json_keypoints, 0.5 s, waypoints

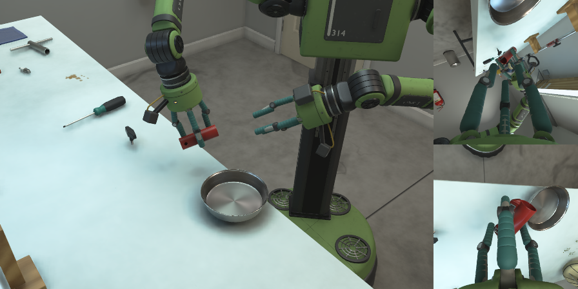R 457 -373 103, 0 28 -96, 13 95 28, 59. L 478 -225 159, -2 -88 -48, 99 -8 9, 37. Camera 1285 -219 712, -79 -10 -60, -13 99 0
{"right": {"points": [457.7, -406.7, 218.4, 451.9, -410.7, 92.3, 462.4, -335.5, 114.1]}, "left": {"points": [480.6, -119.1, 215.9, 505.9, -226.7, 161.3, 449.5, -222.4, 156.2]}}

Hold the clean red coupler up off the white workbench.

{"right": {"points": [449.7, -390.2, 225.5, 433.2, -375.3, 102.6, 472.4, -322.2, 123.3]}, "left": {"points": [485.1, -164.8, 181.3, 502.3, -282.4, 148.6, 449.6, -272.1, 132.1]}}
